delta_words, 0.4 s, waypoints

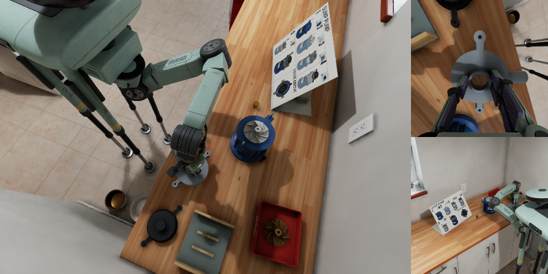R -35 704 194, 0 100 0, -71 0 71, 44. Base. Camera 798, 2 91 41, 100 -2 0

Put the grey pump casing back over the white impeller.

R right 41 up 151 away 21 tipaway 0 close 9 B500500500
